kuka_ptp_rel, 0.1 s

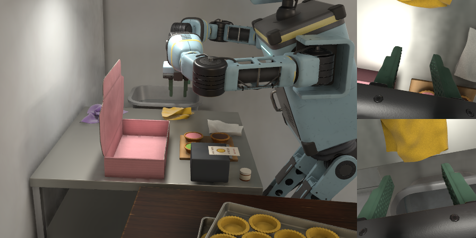R joints 110 53 -81 112 94 -89 -32, 464 -224 133, 0 13 -99, 100 2 1, 67. L joints 110 20 -80 99 91 -84 -13, 468 -8 143, 0 -26 -97, -100 2 0, 41. Torso joints 432. Base. Camera 460 1450 580, 0 -94 -35, -100 -1 3

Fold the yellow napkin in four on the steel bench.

R: PTP_REL {A1 -0.11, A2 -0.65, A3 -0.12, A4 0.02, A5 -0.22, A6 -0.20, A7 -1.36}
R: GRIP(61.4)
